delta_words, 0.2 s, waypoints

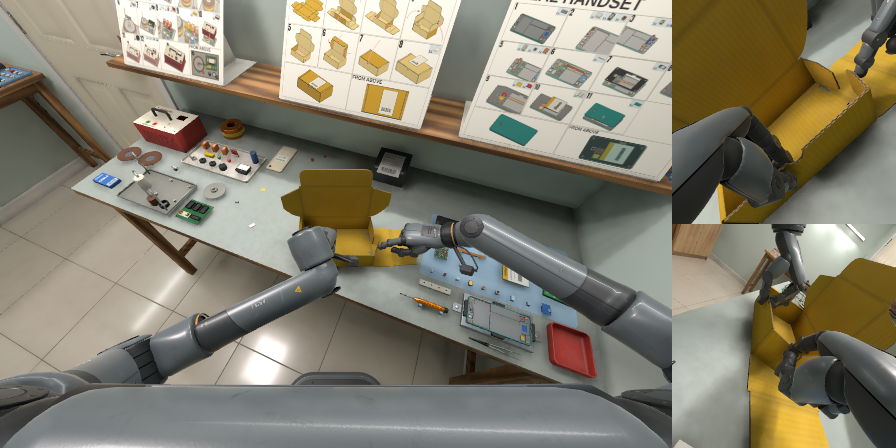R 190 632 355, -23 97 9, -91 -25 34, 0, tips 35 78 94, 29 110 121, 6 40 64, -13 38 60. L -22 620 334, -1 100 -7, -13 -7 -99, 0, tips 17 -36 123, 24 -50 125, 6 -48 123, -13 -46 120. Base. Head 0 54. Camera 1470, 0 81 58, 100 0 0

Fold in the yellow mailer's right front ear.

R left 33 down 1 tipaway 0t500500499i500501500m500500500r500500500 L left 1 down 16 near 2 tipnear 1t506462480i498524487m500509495r500504498 B500500500
